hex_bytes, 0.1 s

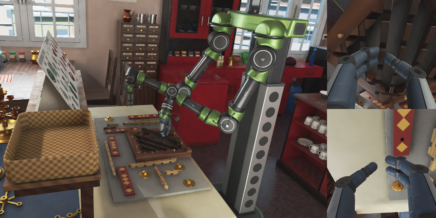R -183 710 1813, 0 100 0, 31 0 -95, 15, tips 0 -17 145, 12 15 146, -12 15 146. L 61 730 1438, 4 100 7, -46 8 -88, 6, tips 0 12 144, 12 -11 146, -12 -11 146. Base. Camera 808, 3 37 93, 100 -8 0

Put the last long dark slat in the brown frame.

800800800800800800E11800800800800800800800800800803802825800800800FFF800800800800800800800800800800800800
